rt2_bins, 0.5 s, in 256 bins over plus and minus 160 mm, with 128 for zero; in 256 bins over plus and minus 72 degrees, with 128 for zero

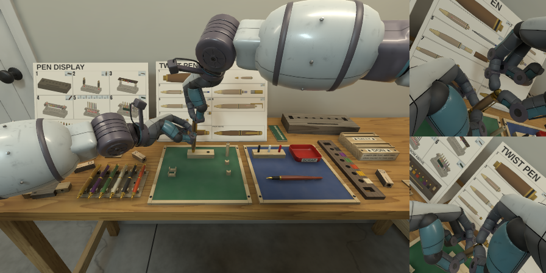R 807 30 140, -1 0 -100, 95 33 -1, 0, tips 24 44 133, 27 70 136, 9 55 80. L 808 30 83, 8 -90 -42, -99 -13 9, 0, tips 25 -43 133, 27 -71 136, 9 -55 79. Base. Head 0 32. Camera 268 0 420, 85 0 -53, 0 -100 0

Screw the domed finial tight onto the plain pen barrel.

0 126 128 128 128 128 32 254 128 128 128 128 128 128 128 128 128 128 128 128 128 128 128 255 128 128 128 128 128 128 128 128 128 128 128 128 128 128
